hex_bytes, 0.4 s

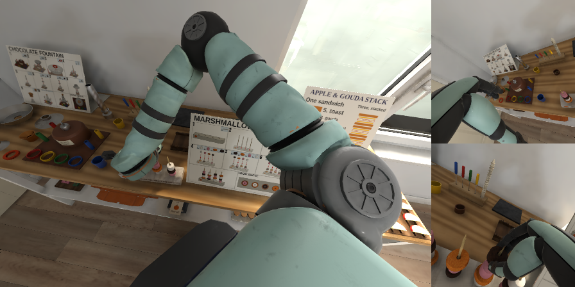R -204 459 292, -31 95 10, 30 0 95, 21, tips 12 23 104, 17 57 105, 3 56 105. L -344 86 117, 0 100 0, 63 0 -78, 81, tips 13 10 103, 18 -89 104, 3 -90 105. Base. Head -39 47. Camera 605, 5 78 63, 100 -7 0

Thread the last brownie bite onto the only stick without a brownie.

7A07E2916800800800ED48008008008008008008008008007FC7FE801800800800000800800800800800800800800800800800800800800
